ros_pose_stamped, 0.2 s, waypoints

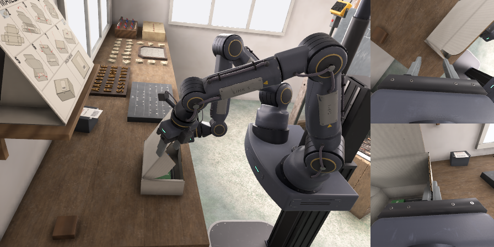R 545 -84 968, 97 -3 -23, -3 -100 -1, 2. L 546 165 1081, 20 -22 -95, -80 -60 -2, 56. Base. Camera 620 831 1584, -15 -84 -52, -99 10 12
right_pose: {position: {x: 0.5445, y: -0.0837, z: 0.9680}, orientation: {x: 0.784, y: -0.017, z: 0.621, w: 0.005}}
right_gripper: {position: 0.0020}
left_pose: {position: {x: 0.5456, y: 0.1647, z: 1.0811}, orientation: {x: 0.884, y: -0.442, z: 0.139, w: 0.057}}
left_gripper: {position: 0.0560}
base: {forward: 0.0000, left: 0.0000, turn_left: 0.000}

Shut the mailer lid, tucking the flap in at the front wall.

right_pose: {position: {x: 0.5445, y: -0.0836, z: 0.9675}, orientation: {x: 0.784, y: -0.018, z: 0.620, w: 0.005}}
right_gripper: {position: 0.0002}
left_pose: {position: {x: 0.5589, y: 0.1544, z: 1.0944}, orientation: {x: 0.851, y: -0.512, z: 0.107, w: 0.054}}
base: {forward: -0.0001, left: 0.0000, turn_left: 0.000}
